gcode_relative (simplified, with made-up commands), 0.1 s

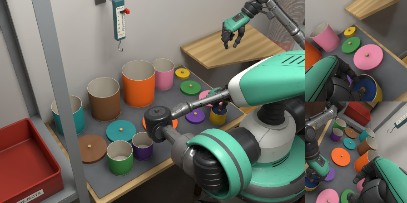R 419 -282 352, -1 0 -100, 31 95 -1, 11, tips 15 28 125, 15 65 125, 6 44 74, -10 40 66, -22 39 60. L 353 -207 97, -3 -18 -98, -99 14 0, 5, tips 15 -33 123, 16 -62 125, 6 -44 73, -10 -40 65, -22 -39 59. Base. Camera -295 696 1111, 57 -46 -68, -61 -79 3

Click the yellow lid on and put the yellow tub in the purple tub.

T1 G91 G1 X5.1 Y1.9 Z-1.4 A0.0 B0.0 C-0.5 S11.2
T2 G91 G1 X0.1 Y0.0 Z5.9 A0.0 B0.0 C0.0 S11.4
